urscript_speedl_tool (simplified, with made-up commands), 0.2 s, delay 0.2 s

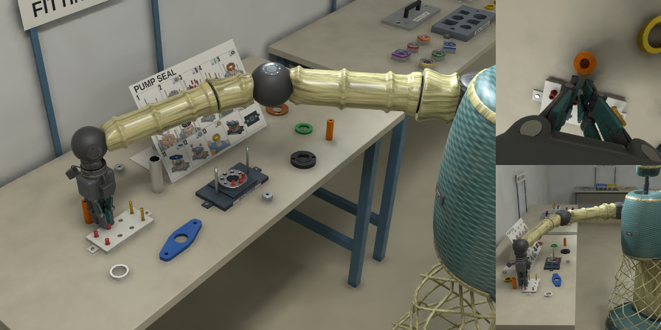R -378 1076 1261, 0 100 0, 65 0 76, 9. Base. Camera 1112, 0 58 81, 100 0 0

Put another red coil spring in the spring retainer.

speedl(in_tool([-0.006, 0.006, -0.070, 0.00, 0.00, 0.00]), a=5)
rq_move(240)
set_base([0.000, 0.000, 0.00])
